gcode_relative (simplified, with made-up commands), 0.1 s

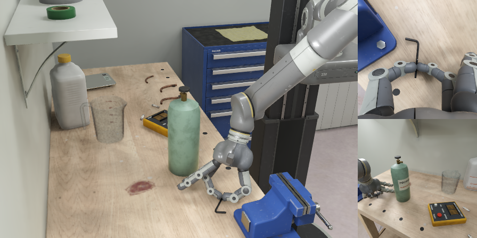R 338 -402 7, 29 -32 -90, -53 -84 12, 0, tips 0 -14 157, 30 116 164, 0 8 160, -30 119 162. Camera 1198 -700 737, -87 17 -46, 20 98 0

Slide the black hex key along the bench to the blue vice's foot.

M100 (thumb) 0.0 -1.7 0.6
M100 (index) 0.0 0.0 1.0
M100 (middle) 0.0 2.3 0.5
